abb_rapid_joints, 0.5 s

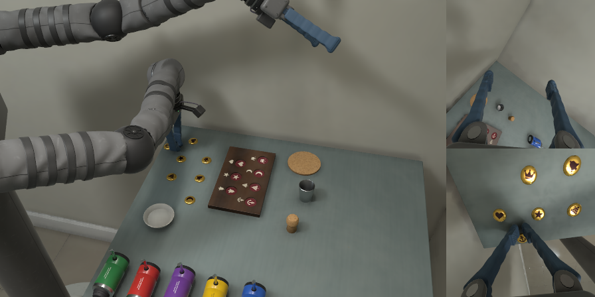R joints 72 -6 -90 66 -139 102 -108, 511 135 813, 0 0 -100, -51 -86 0, 8. L joints 86 -6 -42 43 62 -72 57, 840 -86 1220, 72 -43 -54, -20 -88 43, 124. Camera 397 -875 1724, 18 71 -68, 96 -28 -3
T_ROB_R: MoveAbsJ [71.7,-6.1,-89.6,65.5,-139.2,101.8,-108.5], vmax, fine, tool0;
T_ROB_R: g_MoveTo 7.6;
T_ROB_L: MoveAbsJ [86.5,-5.9,-41.7,43.3,62.3,-71.8,56.6], vmax, fine, tool0;
T_ROB_L: g_MoveTo 124.0;

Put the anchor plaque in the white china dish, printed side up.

T_ROB_R: MoveAbsJ [71.4,-6.4,-89.9,66.5,-139.5,101.9,-107.2], vmax, fine, tool0;
T_ROB_R: g_MoveTo 8.8;
